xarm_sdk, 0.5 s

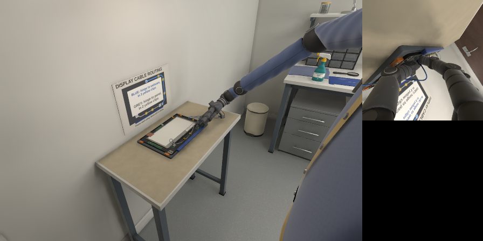R 769 -411 862, 15 91 -38, -75 36 55, 41, tips 0 -16 179, 15 -1 171, -15 97 175. Base. Camera 164 330 1468, 61 -59 -52, -72 -70 -5
arm.set_servo_cartesian([769.5, -411.1, 861.8, 124.4, 48.1, -162.6])
arm.set_gripper_position(231)
arm.move_thumb(0.0, -15.9, 179.2)
arm.move_index(15.2, -0.8, 171.2)
arm.move_middle(-15.2, 96.7, 175.3)
base.move(0.0, 0.0, 0.0)

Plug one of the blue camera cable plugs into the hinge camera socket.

arm.set_servo_cartesian([768.6, -411.4, 864.2, 124.3, 47.9, -162.6])
arm.set_gripper_position(147)
arm.move_thumb(0.0, -8.7, 176.7)
arm.move_index(15.2, -8.2, 168.4)
arm.move_middle(-15.2, 96.5, 175.2)
